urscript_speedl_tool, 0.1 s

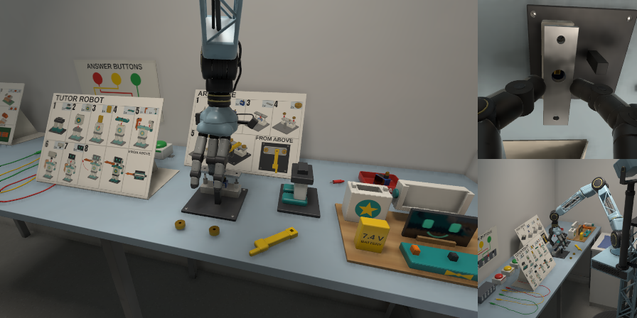R -55 280 566, -3 100 -4, -25 -5 -97, 25, tips 0 -25 175, 30 95 176, 0 24 177, -30 96 176. Base. Camera 369, 0 41 91, 100 0 0

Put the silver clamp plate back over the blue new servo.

speedl(in_tool([0.000, 0.000, 0.000, 0.00, 0.00, 0.00]), a=5)
rq_move(237)
set_thumb([0.000, 0.000, 0.000])
set_index([0.000, 0.000, 0.000])
set_middle([0.000, 0.000, 0.000])
set_ring([0.000, 0.000, 0.000])
set_base([0.000, 0.000, 0.00])
